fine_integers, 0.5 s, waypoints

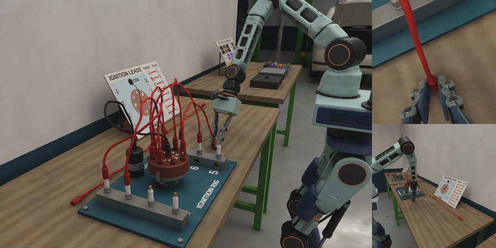R 434 187 850, 10 47 -88, 98 -20 0, 15. Base. Camera 98 1188 1328, 39 -85 -36, -91 -42 0
43387,18679,85041,-21476,-17539,-5574,1477,0,0,0

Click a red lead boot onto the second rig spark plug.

42075,26023,100603,-21593,-18324,-4706,0,18,-21,0
